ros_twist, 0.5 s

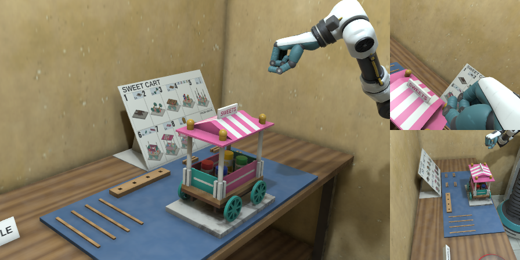R 444 -380 378, 29 -3 -96, 79 -56 26, 0, tips 35 65 102, 21 42 64, 5 40 64, -10 38 59, -22 37 54. Base. Camera 828 643 617, -16 -93 -34, -99 16 3

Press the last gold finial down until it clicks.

twist: {linear: {x: -0.007, y: -0.003, z: 0.017}, angular: {x: 0.00, y: 0.01, z: -0.06}}
gripper: {position: 0.000}
thumb: {thumb_x: 0.000, thumb_y: 0.000, thumb_z: 0.000}
index: {index_x: 0.000, index_y: 0.000, index_z: 0.000}
middle: {middle_x: 0.000, middle_y: 0.000, middle_z: 0.000}
ring: {ring_x: 0.000, ring_y: 0.000, ring_z: 0.000}
little: {little_x: 0.000, little_y: 0.000, little_z: 0.000}
cmd_vel: {linear: {x: 0.000, y: 0.000}, angular: {z: 0.000}}
